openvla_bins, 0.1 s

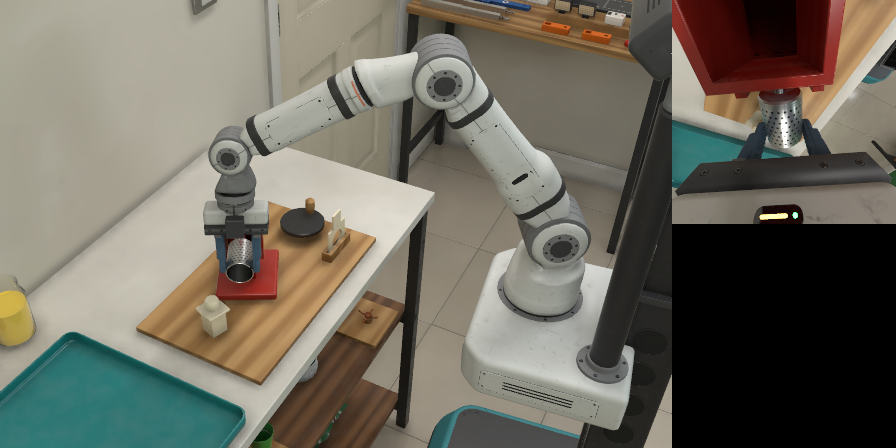R -175 74 1475, 0 89 46, 100 -1 2, 50. Camera 1112, 0 -79 -62

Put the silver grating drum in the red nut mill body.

128 125 131 129 128 128 92
